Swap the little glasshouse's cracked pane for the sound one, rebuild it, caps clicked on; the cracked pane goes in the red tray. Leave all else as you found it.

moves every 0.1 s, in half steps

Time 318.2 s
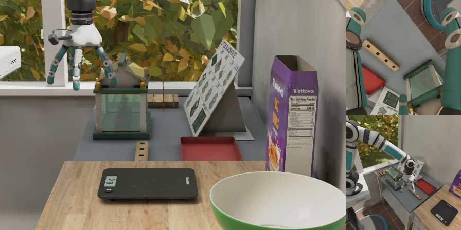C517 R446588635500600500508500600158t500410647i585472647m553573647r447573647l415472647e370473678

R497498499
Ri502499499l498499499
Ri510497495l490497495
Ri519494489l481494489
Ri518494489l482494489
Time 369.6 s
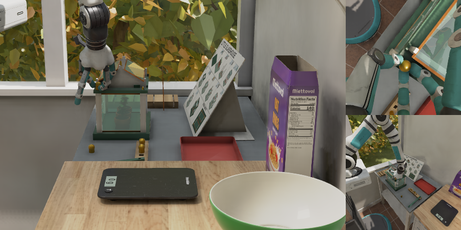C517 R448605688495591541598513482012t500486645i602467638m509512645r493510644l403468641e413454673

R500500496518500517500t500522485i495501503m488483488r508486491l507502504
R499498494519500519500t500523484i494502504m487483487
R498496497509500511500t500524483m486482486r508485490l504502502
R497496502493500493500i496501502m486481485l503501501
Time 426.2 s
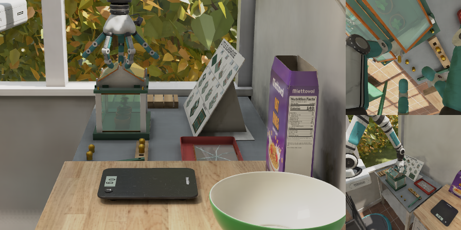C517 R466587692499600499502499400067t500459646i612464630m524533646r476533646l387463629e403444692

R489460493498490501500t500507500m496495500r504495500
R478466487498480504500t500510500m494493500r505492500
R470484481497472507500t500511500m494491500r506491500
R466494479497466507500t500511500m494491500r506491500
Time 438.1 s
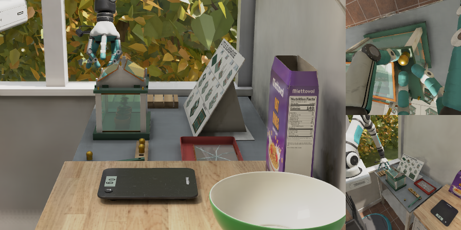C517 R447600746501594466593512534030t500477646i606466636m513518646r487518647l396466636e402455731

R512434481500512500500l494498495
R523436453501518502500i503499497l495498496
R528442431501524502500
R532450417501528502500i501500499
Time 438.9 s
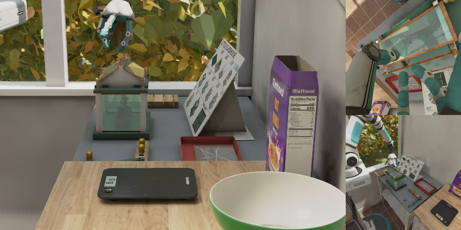C517 R460580717487595470599514501030t500477647i613463629m513518646r487519647l387463629e402446710

R530498400499526503500
R532498399500524500500
R530498400500524500500
R530498400499526503500
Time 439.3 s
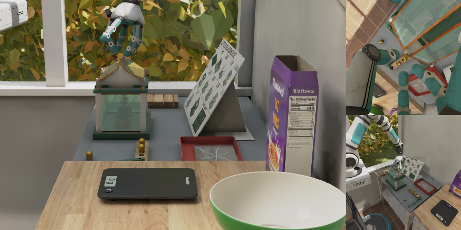C517 R467580695480595474597515481030t500477647i613463629m513518646r487519647l387463629e408448700

R530498400499526503500
R530500400500526500500
R531500401500524500500
R531504401500524500500
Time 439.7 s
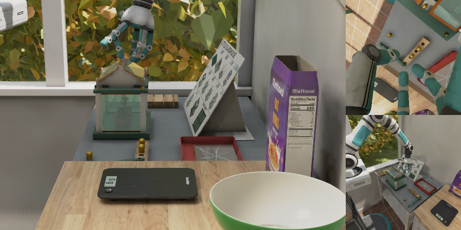C517 R475580673474594480591517462030t500477647i613463629m513518646r487519647l387463629e414453689

R532518403500524500500
R531534409501522502500
R528554422499518503500
R523574437498514501500
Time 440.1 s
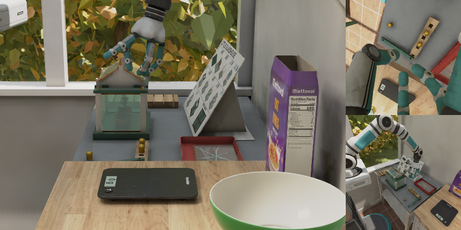C517 R482587653469594485583519447030t500477647i613463629m513518646r487519647l387463629e423464678

R516588457499508498500
R514594473499504498500
R512598481
R509600485
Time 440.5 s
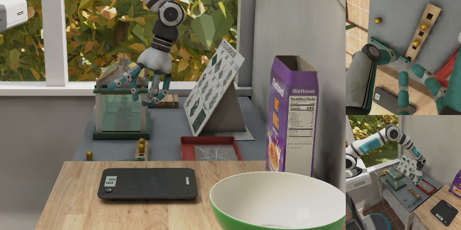C517 R486608646468594487580520443030t500477647i613463629m513518646r487519647l387463629e432481672

R511600487501500497500
R509596488
R501578490499500498500
R493554493
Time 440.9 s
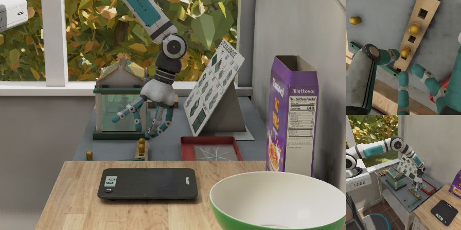C517 R488628643468594487580520443030t500477647i613463629m513518646r487519647l387463629e437499670

R491526496
R495506499
hold
hold
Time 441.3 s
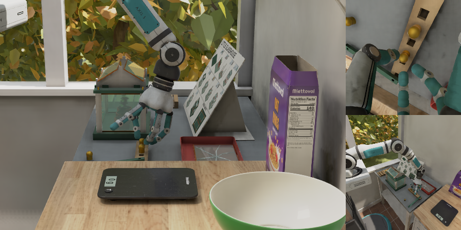C517 R487633643468594487580519443030t500477647i613463629m513518646r487519647l387463629e437501669

hold
R493510497t500502500m500499500r501498500
R488522496t500505500m498496500r503496500
R487522494r503496500
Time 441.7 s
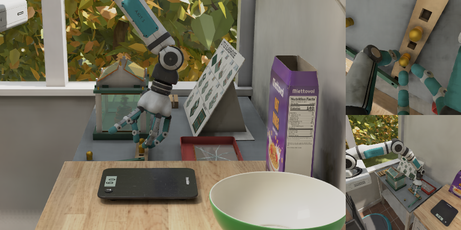C517 R485636642468594487580519443025t500480647i613463629m512517647r488517647l387463629e438502669

R491516496t500505500m497496500r503496500
R493510497t500505500m497496500r503495500
R496506498t500505500m497496500r503495500
Rt500503500m497496500r503495500
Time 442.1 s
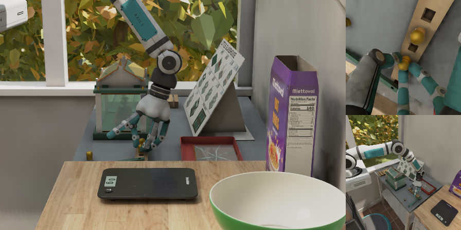C517 R484638641468594487580519443017t500484647i613463629m510514647r490513647l387463629e438504668

Rt500506497i499500501m497496497r504495497
Rt500518489i495501504m491488491r510487490l503501502
Rt500528480i494502505m486480483r515480482l506502505
Rt500529477i494502505m484478481r516478480l506502505
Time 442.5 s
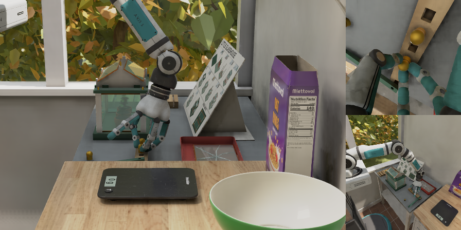C517 R484639641468594487580519443013t500486646i608465633m509512646r492511646l391465632e438504668

Ri494502505m484479482l506502505
Ri494502505l506502505
Rt500527480i494502504l506502505
R501486502i494502504l506502504
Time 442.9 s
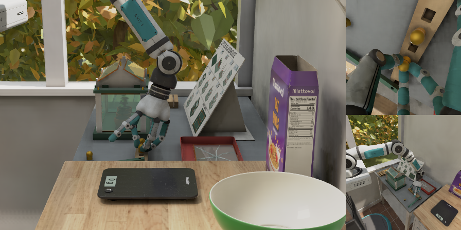C517 R484638641468594487580519443013t500486645i602467638m509512646r492512646l398467638e438504668

R504466502i494502504l506502504
R509446515i493502504l506502504
R515432536500498500500i493502504l506502504
R518422552500496500500i493502504
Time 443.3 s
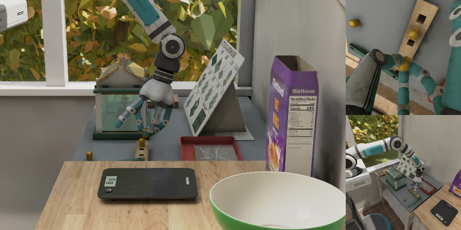C517 R488626647469594486581518444013t500486645i594469642m509512646r492512646l405469643e437496671

R518420564500496500500i494502503l503501501
R517420567500496500500
R517422570501494502500
R514426573501492502500l503501501
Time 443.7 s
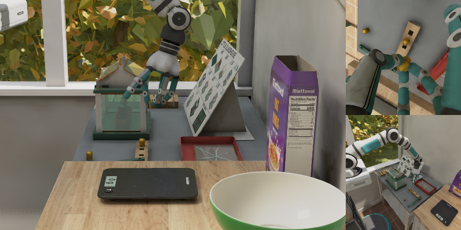C517 R492609662470594484583518448013t500486645i589471645m509512646r492512646l407470643e435484680

R514432581500490500500
R511444587500486500500
R505456593501482502500
R501466598501480502500
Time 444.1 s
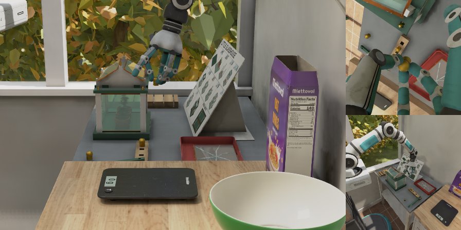C517 R494598680471594481588519456013t500486645i589471645m509512646r492512646l410470644e432476691

R499478602502476499500
R497488603502474499500
R495496604500474500500
R494498605500472500500
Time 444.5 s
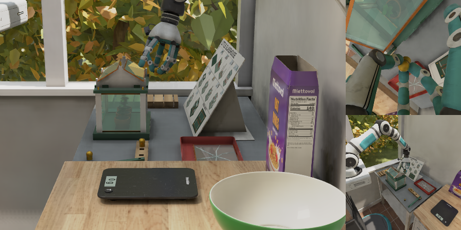C517 R494595703475594476595518474013t500486645i589471645m509512646r492512646l410471644e430474704

R492498603501472502500
R492498603503472501500
R492498603502472499500t500526481m483479482r514477481l501501501
R489498601502472499500
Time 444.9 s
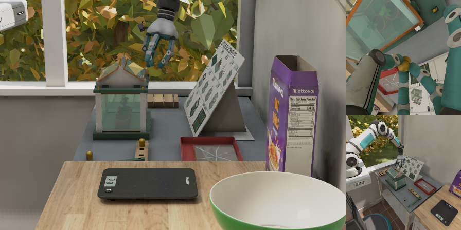C517 R493595727481594471598519496013t500486645i589471645m509512646r492512646l410471644e427476717

R483498595500472500500
R469498575500472500500
R449498547502474499500
R450502521502482499500
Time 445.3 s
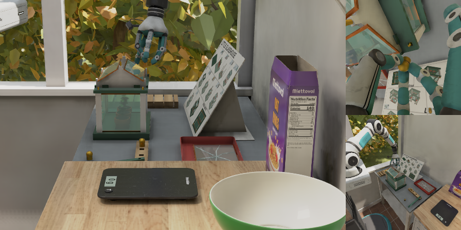C517 R485596745488594468597518519013t500486645i589471645m509512646r492512646l411471645e422474727

R467510504502490499500
R486512499
R495506499501500502500
hold
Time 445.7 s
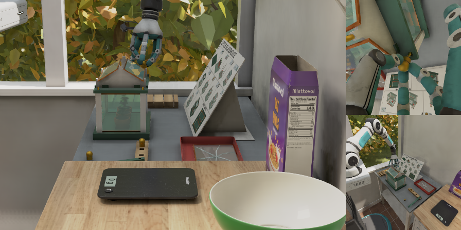C517 R482598745489594468596519521013t500486645i589471645m509512646r492512646l411471645e421473728

R498498497
hold
hold
R499506498
R500514500
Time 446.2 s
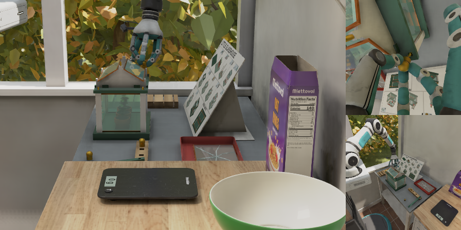C517 R482599745489594468596519521013t500486645i589471645m509512646r492512646l411471645e421473728

R497514499
R497510499
R496506498m483479481r515477480
R498504497
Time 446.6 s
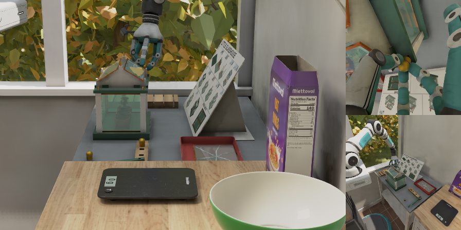C517 R483601745489594468596519521013t500486645i589471645m509512646r492512646l411471645e422475728

R498504497
R496504498
hold
hold
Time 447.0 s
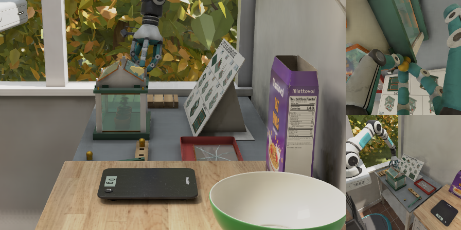C517 R483603745489594468596519521013t500486645i589471645m509512646r492512646l411471645e422476729

R499498498
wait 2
R497502499
R497508499
R498508497
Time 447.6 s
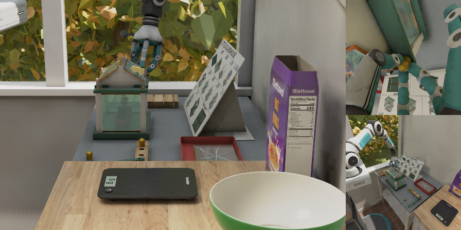C517 R483604745489594468596519521012t500486645i589471645m509512646r492511646l411471645e422476729

R498506497
R496506498
hold
R497500499
